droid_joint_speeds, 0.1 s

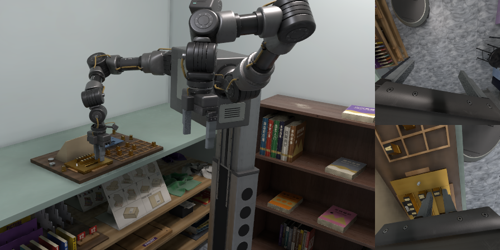R joints 84 48 -116 116 -64 -16 130, 413 -324 55, 0 0 -100, -43 90 0, 25. L joints -9 130 13 113 -74 36 126, 383 505 420, 0 0 -100, 0 100 0, 110. Torso joints 840. Base. Camera 888 1362 762, -46 -84 -30, -88 47 4

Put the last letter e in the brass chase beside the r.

[0.23, 0.24, 0.05, 0.38, -0.22, 0.08, 0.07, 0.78, 0.01, 0.00, -0.01, 0.00, 0.00, 0.00, -0.01, 0.00, -0.001, 0.000, 0.000, 0.00]
